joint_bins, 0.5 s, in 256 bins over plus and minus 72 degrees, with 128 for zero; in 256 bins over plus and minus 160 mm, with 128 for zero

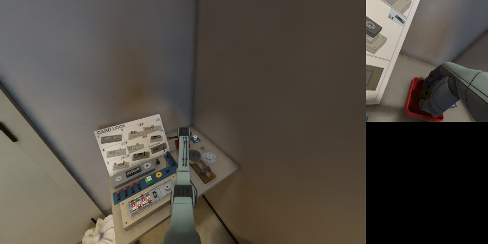R joints 6 43 70 1 -69 -1, 859 -67 914, 12 -1 -99, 99 -10 12, 29, tips 19 32 149, 31 80 150, 8 80 150, -14 51 67. Torso joints 590. Base. Camera 119 -9 1591, 84 -8 -54, -10 -100 0

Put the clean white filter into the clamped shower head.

128 128 128 128 128 128 87 128 124 128 128 131 128 128 131 128 129 125 136 128 128 128 128
